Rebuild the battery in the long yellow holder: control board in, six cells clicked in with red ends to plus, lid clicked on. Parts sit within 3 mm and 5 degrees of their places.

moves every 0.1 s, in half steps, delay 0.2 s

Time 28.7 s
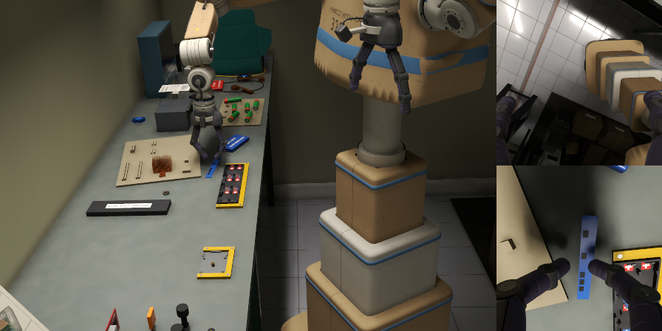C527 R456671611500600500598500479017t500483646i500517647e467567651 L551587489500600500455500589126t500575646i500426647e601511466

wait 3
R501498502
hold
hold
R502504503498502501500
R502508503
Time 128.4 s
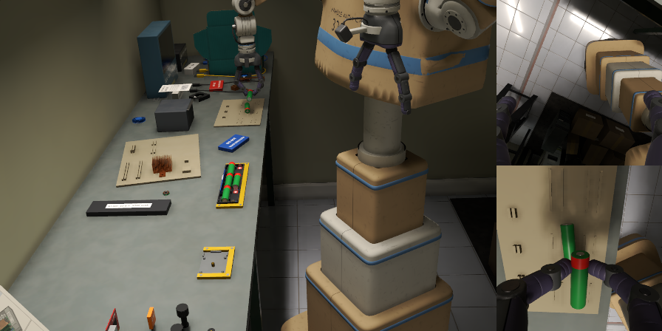C527 R484661711499600500600501493012t500486645i500515646e529564719 L552587490500600500455500589126t500575646i500426647e601511466

R460486367499500506500
R469488363497500507500
R479492364498500508500
R488496363497500509500
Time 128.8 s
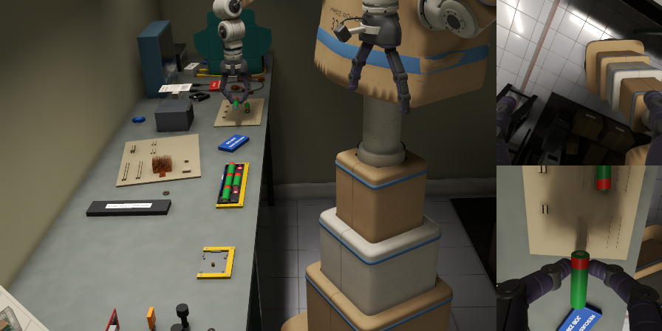C527 R473659684497600501600503494012t500486645i500515646e510562714 L551587490500600500455500589126t500575646i500426647e601511466

R499500360496500512500
R508502366497500514500e401500395
R516504365497498514500e403502373
R522506363497498517500e412510347
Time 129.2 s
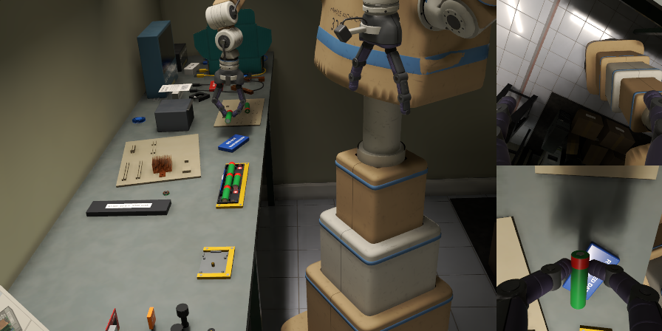C527 R469658654490599500599510494012t500486645i500515646e488561699 L551587490500600500455500589126t500575646i500426647e601511466

R527508363497500517500e427518327
R530510363496500515500e453526319
R529518373496500512500e481526324
R526526390498500511500e501532349
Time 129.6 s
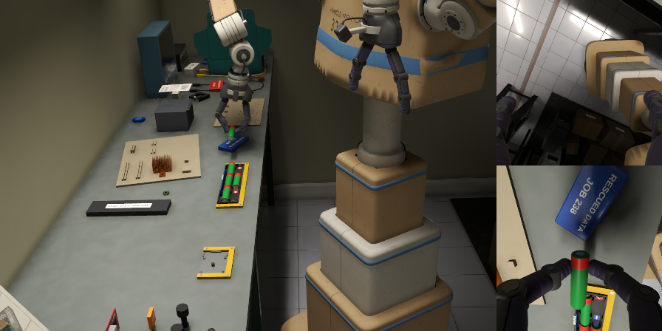C527 R473661626478598499598522495012t500486645i500515646e469563667 L551587490500600500455500589126t500575646i500426647e601511466

R517536425
R509542464498500504500
R503528493
hold
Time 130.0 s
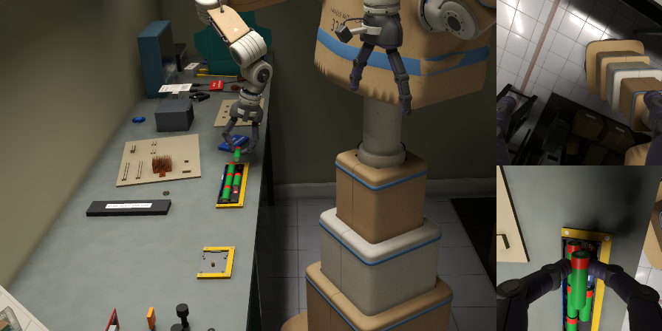C527 R478666602471596498596529495012t500486645i500515646e468570636 L552587489500600500455500589126t500575646i500426647e601511466

R502498503
hold
R501498502
R501502504
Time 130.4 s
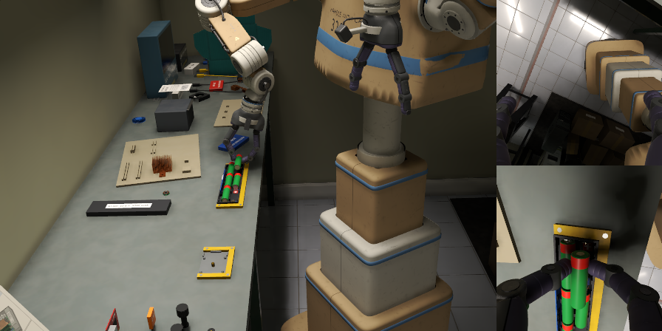C527 R478670601470595497595530495012t500486645i500515646e468573635 L551587489500600500455500589126t500575646i500426647e601511466

R501508504
R501508504497500499500
R502506503
R502506503
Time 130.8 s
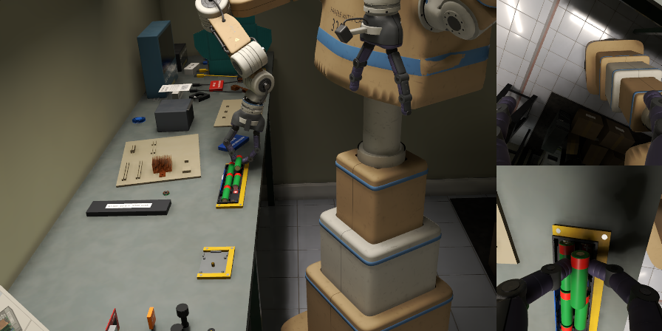C527 R478672601470595497595530495012t500486645i500515646e469574635 L552587489500600500455500589126t500575646i500426647e601511466

R501504502
hold
hold
hold
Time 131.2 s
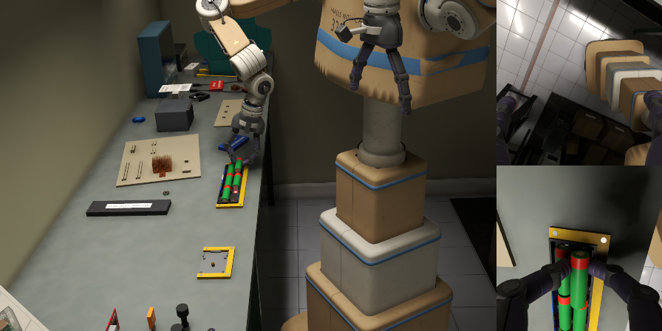C527 R478673602471595496595529494012t500486645i500515646e469575637 L552587489500600500455500589126t500575646i500426647e601511466

hold
R502498503
hold
R502498503
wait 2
R502496503t500512495i500482493
R501494504t500504499i500494498
R502492503t500499500i500501500
R503490505t500498500i500502500
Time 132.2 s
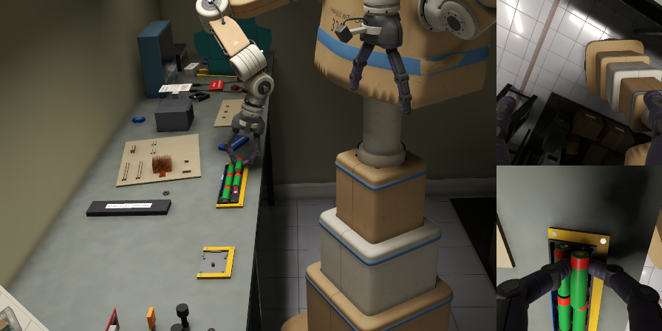C527 R478673602471595496595529494012t500486645i500515646e469575637 L551587489500600500455500589126t500575646i500426647e601511466

hold
R501496502
hold
Rt500499500
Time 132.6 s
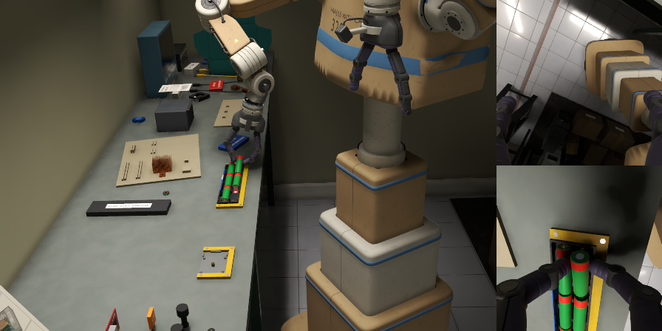C527 R478672602471595496595529494017t500484646i500518647e468574637 L552587489500600500455500589126t500575646i500426647e601511466

R501496502t500504500i500495500
R504490502502500496500
R504484502502500489500
R498480501502502479500t500504501i500495500
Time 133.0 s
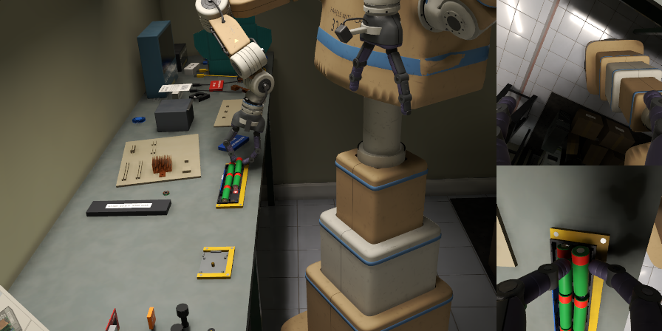C527 R478672602471595496595529494016t500484645i500517646e468574637 L551587489500600500455500589126t500575646i500426647e601511466

R493480500502502472500i500495500
R492484498503500469500t500504500i500495500
R494492499503500469500t500506500i500495500
R499498498502500479500i500495500
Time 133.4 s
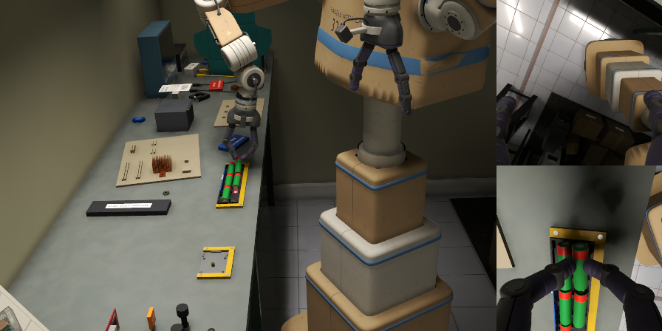C527 R478669602484599498599516494004t500489646i500511647e467570642 L552587489500600500455500589126t500575646i500426647e601511466

R503502501500500490500t500506497i500491496
R506514501t500508496i500488494
R504524502t500504498i500493497
R504526502i500494498
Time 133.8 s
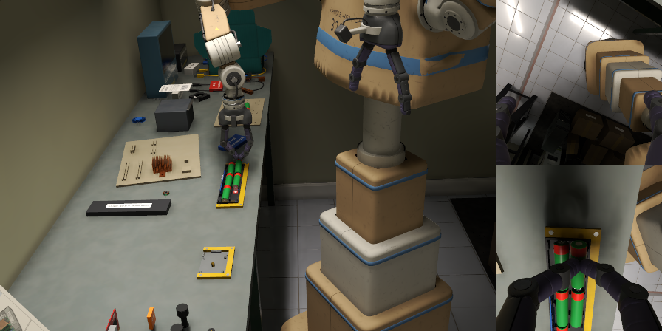C527 R478669602500600500600500494000t500494646i500507647e467569645 L551587489500600500455500589126t500575646i500426647e601511466

R507532503t500507498i500491497
R506534505
R506528505
R506520505
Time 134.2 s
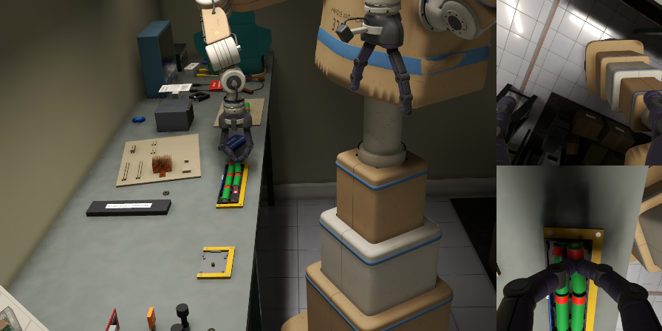C527 R477671601499600500600501494000t500490647i500504644e467570644 L552587489500600500455500589126t500575646i500426647e601511466

R506512505
R507510507
hold
hold
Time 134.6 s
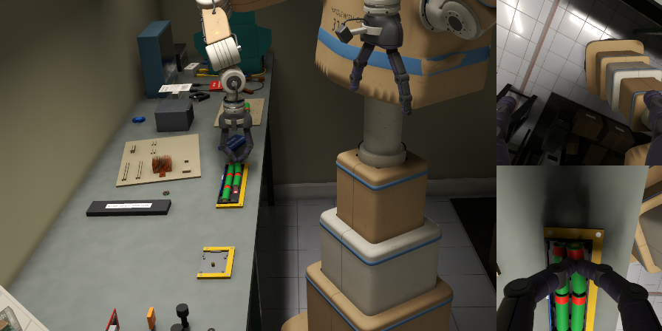C527 R477671601499600500600501494000t500490647i500504645e467570644 L551588489500600500455500589126t500575646i500426647e600511466

R505502504
R503492505
R502484506
R500480507e498484501
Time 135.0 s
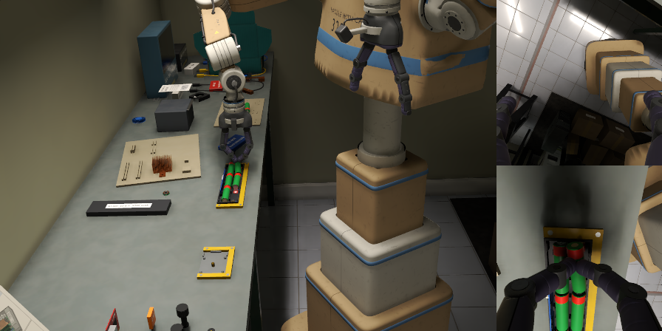C527 R477671601499600500600501494000t500490648i500504646e467570644 L552587489500600500455500589126t500575646i500426647e601511466

R501486504t500509496i500491496e499488498
Ri500490496e499492498
Rt500510495i500489495
Rt500511495i500487494
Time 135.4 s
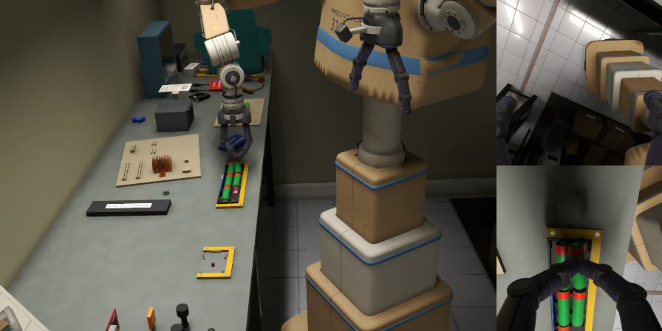C527 R477668602500600500600500494000t500493647i500505646e467568645 L552587489500600500455500589126t500575646i500426647e601511466

R502498506t500512494i500486493
R504496517t500509496i500489495
R506498530t500504498i500497499
R507504532
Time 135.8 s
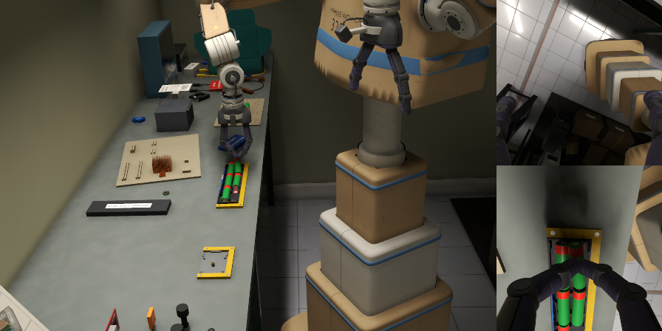C527 R477668602500600500600500494000t500493647i500505646e467567645 L551587489500600500455500589126t500575646i500426647e601511466

R506512527t500504498
R504518517t500504498
R502522506i500497498
R502516499t500503498
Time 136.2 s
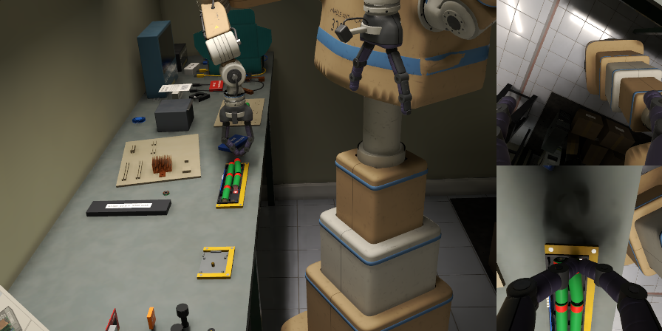C527 R478669608500600500600500494000t500493647i500505646e467568650 L552587489500600500455500589126t500575646i500426647e601511466

R501506494
R501498494t500503498
R504496495
R502498496
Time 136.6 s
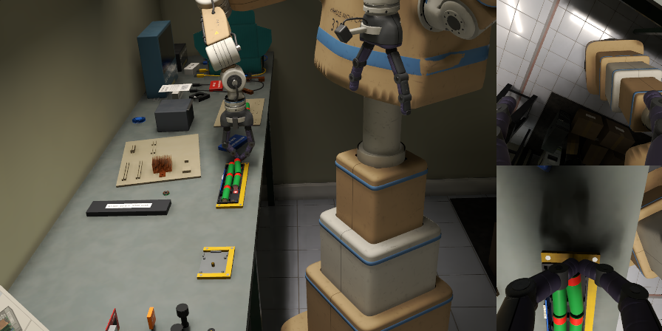C527 R478673608500600500600500494000t500492646i500506646e467571650 L551587489500600500455500589126t500575646i500426647e601511466

R501498497
hold
hold
hold
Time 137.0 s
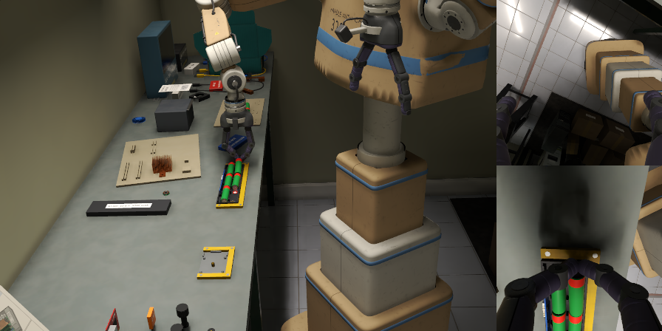C527 R478673607500600500600500494000t500492646i500505646e467571649 L551587489500600500455500589126t500575646i500426647e601511466

R501486502
R500474500i500498499
R500470493t500503498
R500474486500502500500
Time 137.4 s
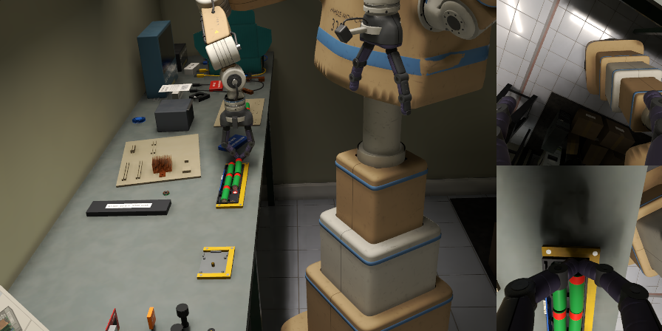C527 R478671607500600500600500494000t500492646i500505646e467570649 L551587489500600500455500589126t500575646i500426647e601511466

R500486478
R501498473
R500508478
R501514487
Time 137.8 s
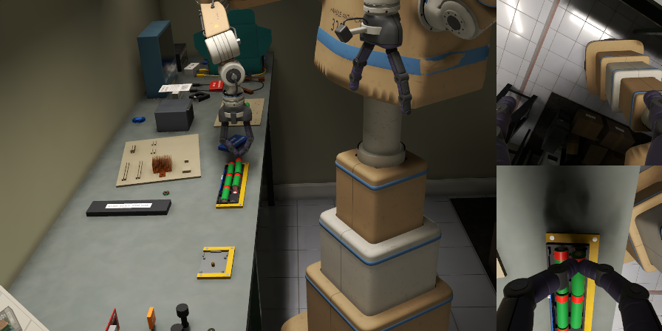C527 R477667603500600500600500493000t500492646i500506645e467567647 L551587489500600500455500589126t500575646i500426647e601511466

R503518493
R502522496
R503522501
R503524501t500506498i500493498
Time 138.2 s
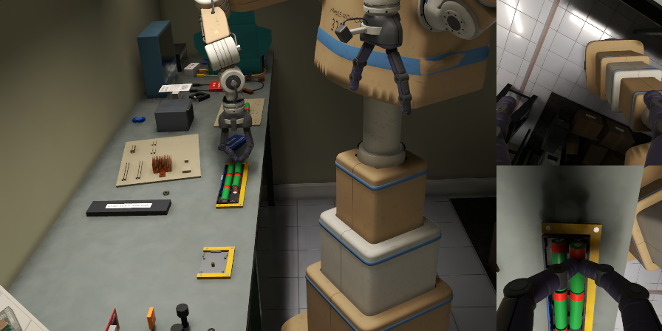C527 R477671600500600500600500493000t500492646i500506645e467570643 L552587489500600500455500589126t500575646i500426647e601511466

R502516499
R503510501t500507498
R503504501i500492498
R503498501
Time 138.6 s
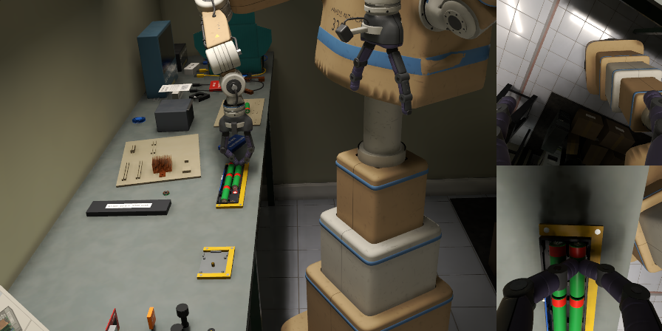C527 R477673600499600500600501493000t500492645i500506645e467572642 L552587489500600500455500589126t500575646i500426647e601511466

R503498501i500491497
R503498501
hold
Rt500508498
